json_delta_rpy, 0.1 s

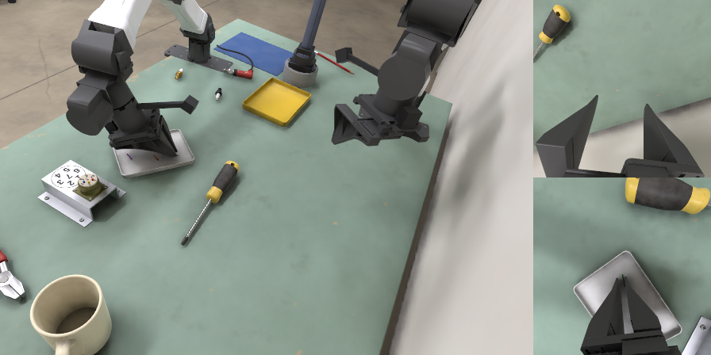R 473 -161 18, -15 33 -93, 92 38 -2, 10. L 428 182 166, 10 -4 -99, -64 76 -10, 75. Camera 974 135 555, -69 -12 -71, -32 94 15

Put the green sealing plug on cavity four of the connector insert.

{"right": {"position": {"x": 0.8, "y": -0.1, "z": 1.7}, "rotation": {"roll": -0.2, "pitch": 0.1, "yaw": -0.5}}}
